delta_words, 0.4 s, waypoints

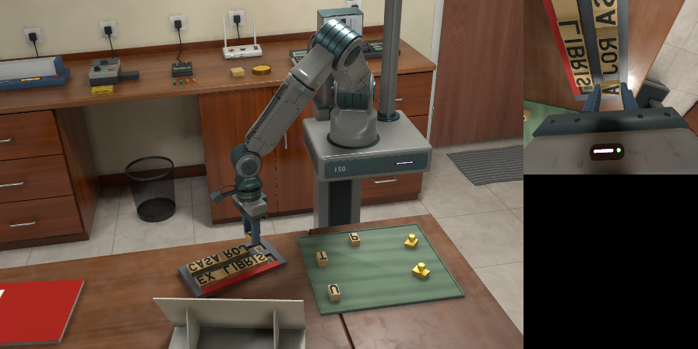R -71 862 1218, 0 100 0, -49 0 87, 35. Base. Camera 928, -3 49 87, 100 5 0

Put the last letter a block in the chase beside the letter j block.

R left 4 down 2 tipaway 0 close 8 B499500500
